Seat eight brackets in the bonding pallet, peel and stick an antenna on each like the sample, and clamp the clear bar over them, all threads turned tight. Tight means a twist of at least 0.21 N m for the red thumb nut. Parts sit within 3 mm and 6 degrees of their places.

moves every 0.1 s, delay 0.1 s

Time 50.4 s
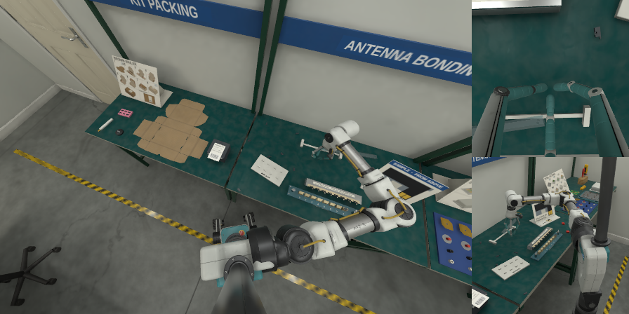C566 R629726355500600500444500583014t500486700i512507700m488507700e642652263

R475498570501544500500e467493569
R475498570501544500500e461494570
R476497571501543499500e454492570
R476497570501543499500
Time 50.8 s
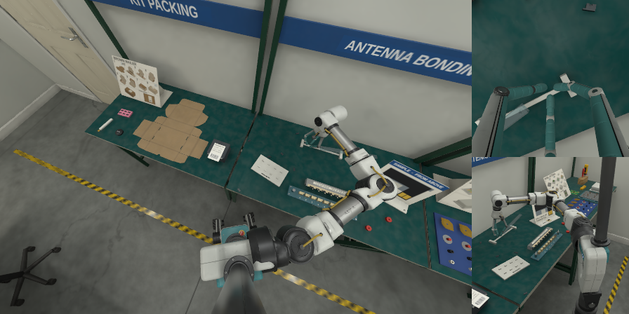C566 R621726377499600500488500599014t500486700i512507700m488507700e633650285

R477499566501541499500
R480504554501534499500
R485509540501526500500
R491508523501516500500
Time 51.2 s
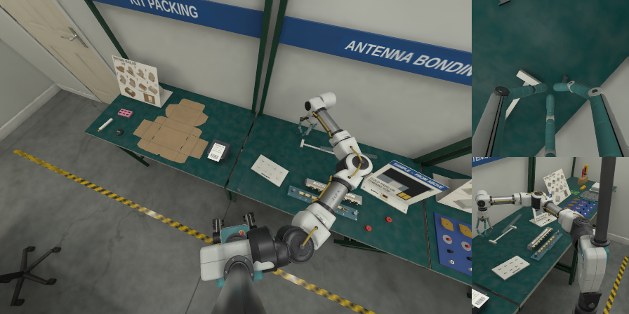C566 R615726398500600499532501595014t500486700i512507700m488507700e617649305

hold
hold
hold
hold
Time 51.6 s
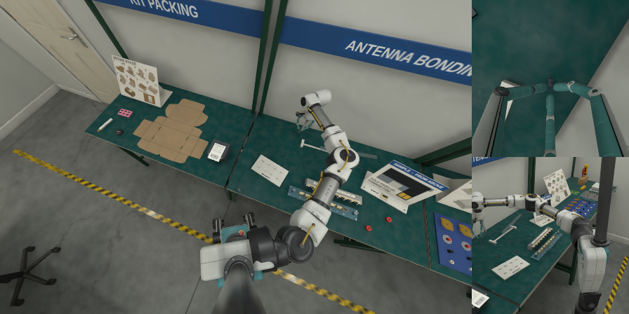C566 R613729404500600500545500590014t500486700i512507700m488507700e610650311

hold
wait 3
R499498497
hold
hold
